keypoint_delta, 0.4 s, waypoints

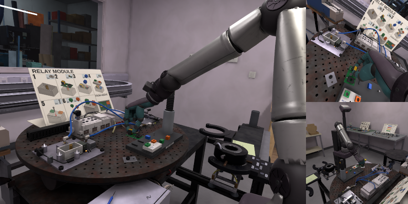R -61 252 661, -11 98 -14, -86 -3 51, 4, tips 15 34 124, 16 60 125, 7 46 63, -10 43 56, -22 42 51. Base. Camera 1237, 2 21 98, 100 -9 0

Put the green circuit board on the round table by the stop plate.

R445511483509501502512501486t502512496i502489496m500499501r500500500l501500501
